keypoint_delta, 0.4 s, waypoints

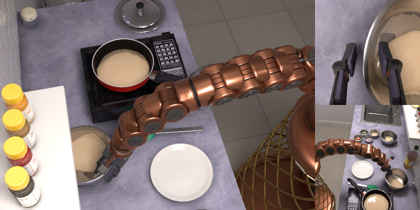R -153 1247 555, -42 89 -19, -82 -28 51, 33. Camera 1300, 1 84 54, 100 -1 0

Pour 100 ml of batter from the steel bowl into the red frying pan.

R500494500506501497497499502
